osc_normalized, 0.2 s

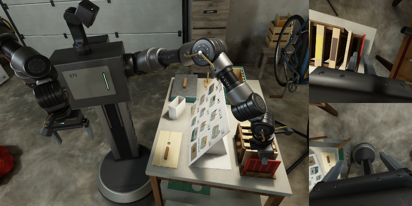R 457 -10 311, 0 0 -100, 0 -100 0, 110. L 532 697 130, 7 23 -97, 96 -28 0, 20. Base. Camera 957 297 846, -77 0 -64, 9 99 -10

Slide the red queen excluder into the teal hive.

[0.000, 0.000, 0.000, 0.000, 0.000, 0.000, -1.00, 0.000, 0.000, 0.000, 0.000, 0.000, 0.000, 0.96, 0.000, 0.000, 0.000]
